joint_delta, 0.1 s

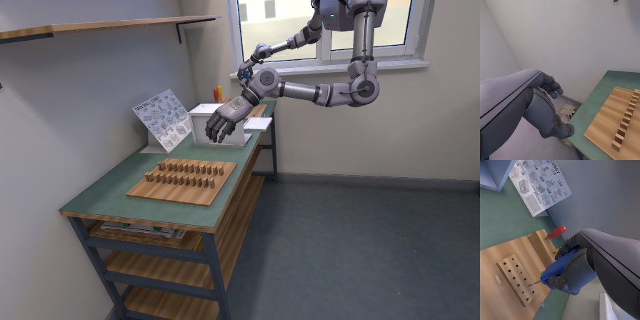R joints -10 57 87 45 -34 -6, 460 -638 1045, 12 -27 -96, 99 11 9, 35, tips 15 20 124, 22 69 125, 5 70 125, -13 67 122, -32 64 110. L joints 0 24 105 -3 -55 60, 541 433 1095, 42 -13 -90, -71 -66 -24, 65, tips 15 -6 124, 24 -87 125, 5 -87 125, -14 -86 122, -36 -87 109. Torso joints 656. Base. Camera 426 1240 1417, 7 -88 -47, -99 -2 -11

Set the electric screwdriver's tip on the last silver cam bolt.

R503496497499500496485t503539485i499480493m500484493r498497499l500500500 L500500500500500500499t500500500i500500500m500500500r500500500l499500499
